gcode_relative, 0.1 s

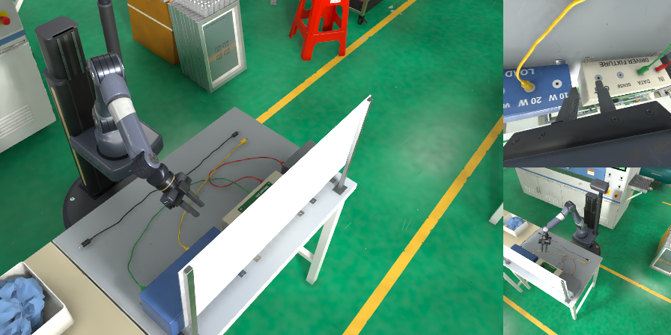R 642 -106 108, 69 28 -67, -38 93 0, 31. Base. Camera 1277 -707 1345, -38 53 -76, 76 64 6

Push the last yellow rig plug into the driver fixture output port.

G91 G1 X-7.9 Y20.9 Z0.9 A0.1 B0.1 C3.6 S31.0
